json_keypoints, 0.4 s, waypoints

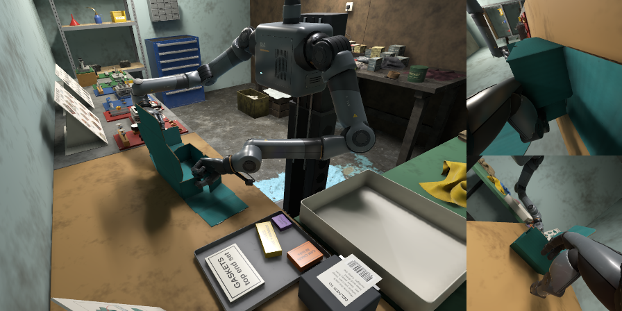R 561 -265 100, 11 53 -84, -16 85 51, 60, tips 17 9 124, 27 85 125, 6 86 125, -16 86 121. L 562 128 55, 90 -1 -43, -1 100 -4, 0, tips 15 -37 106, 24 -52 107, 6 -45 63, -14 -43 56. Base. Camera 797 857 597, -42 -76 -50, -86 50 -5
{"right": {"points": [547.8, -328.4, 200.8, 567.7, -298.9, 79.4, 554.9, -231.1, 120.3], "thumb": [16.9, 8.6, 124.1], "index": [27.0, 85.2, 125.0], "middle": [5.6, 85.6, 124.7], "ring": [-16.1, 86.3, 121.1]}, "left": {"points": [453.3, 128.7, 106.9, 561.4, 137.5, 54.6, 561.6, 117.5, 55.5], "thumb": [15.4, -36.7, 105.8], "index": [24.4, -52.0, 107.2], "middle": [5.6, -44.6, 63.0], "ring": [-13.5, -42.7, 56.3]}, "base": [0.0, 0.0, 0.000]}

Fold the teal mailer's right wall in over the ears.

{"right": {"points": [550.3, -329.9, 195.2, 570.6, -300.5, 73.5, 557.1, -231.3, 115.7], "thumb": [17.0, 7.6, 124.1], "index": [27.0, 86.2, 125.0], "middle": [5.6, 86.0, 124.7], "ring": [-16.3, 85.9, 121.1]}, "left": {"points": [454.4, 129.0, 90.9, 563.6, 138.7, 41.1, 563.8, 118.7, 41.6], "thumb": [19.8, -52.6, 97.5], "index": [23.4, -38.1, 97.6], "middle": [5.6, -44.5, 63.2], "ring": [-13.4, -42.1, 56.9]}, "base": [0.1, 0.0, 0.000]}
